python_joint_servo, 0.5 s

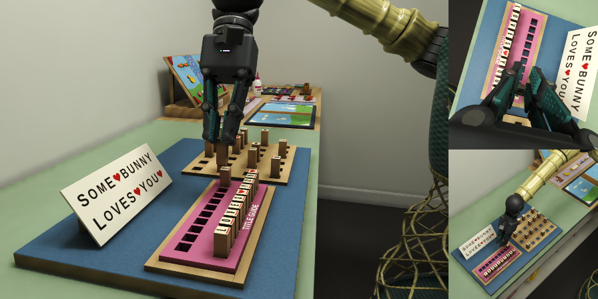R joints 118 13 65 90 -62 -49 2, 787 200 906, 18 38 -91, 91 -42 0, 15. Torso joints 461. Camera 866 704 1036, -16 -94 -30, -99 16 1
arm.servo_j([2.059, 0.220, 1.127, 1.565, -1.088, -0.851, 0.038])
arm.gripper.move(0.015)
torso.move(0.461)

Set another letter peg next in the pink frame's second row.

arm.servo_j([2.055, 0.220, 1.120, 1.569, -1.094, -0.836, 0.041])
arm.gripper.move(0.008)
